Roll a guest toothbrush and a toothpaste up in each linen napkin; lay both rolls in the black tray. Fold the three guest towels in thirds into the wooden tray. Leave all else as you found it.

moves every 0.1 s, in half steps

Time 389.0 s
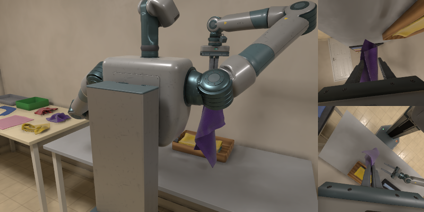C517 R566553531499600500400499499004e628482472 L530637553594521474527500596055e385598561

R500498496500538500500e492484493 L514502491500492500500
R501498496500534500500 L513502490
R501498496500532500500 L510500491500494500500
R501498498500526500500 L507500492
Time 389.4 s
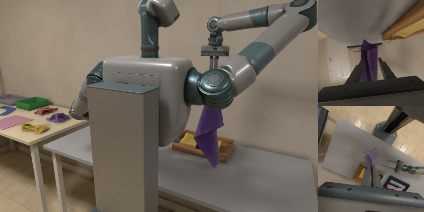C517 R566553531499600500402499519004e627479471 L532638552595521478523500597055e386599561

R499498497500522500500 L507500494500496500500
R499498497500516500500 L506500496500496500500
R499498497500512500500
hold
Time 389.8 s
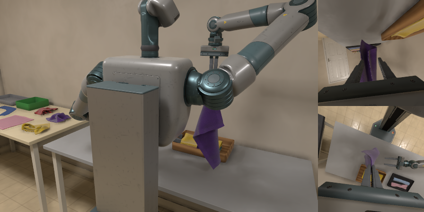C517 R566553531499600500404499529004e626478471 L533638552596521480521500598055e387600561

hold
hold
hold
hold
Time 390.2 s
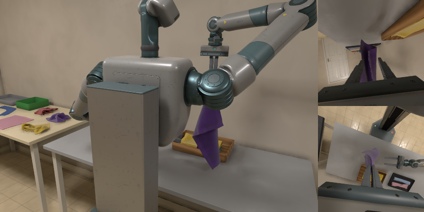C517 R566553531499600500405499530004e626478471 L533638552596521480521500598055e387600561

hold
hold
hold
hold
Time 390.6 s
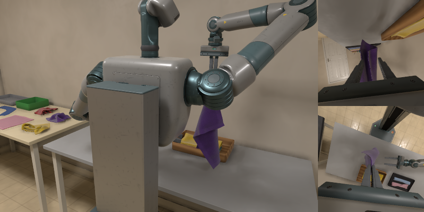C517 R566553531499600500405499530004e626478471 L533638552596521480521500598055e387600561

hold
hold
hold
hold
